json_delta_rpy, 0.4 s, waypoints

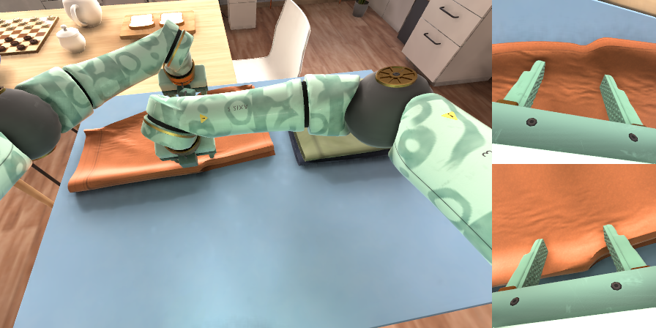R 521 124 29, 39 6 -92, 17 -98 1, 70. L 716 158 30, 34 5 -94, 17 -99 0, 70. Base. Head 0 55. Camera 186 0 474, 57 0 -82, 0 -100 0

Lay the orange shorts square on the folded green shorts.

{"right": {"position": {"x": 3.7, "y": 1.1, "z": -7.9}}, "left": {"position": {"x": 3.7, "y": 1.0, "z": -9.3}, "rotation": {"roll": 0.0, "pitch": -0.2, "yaw": 0.0}}}
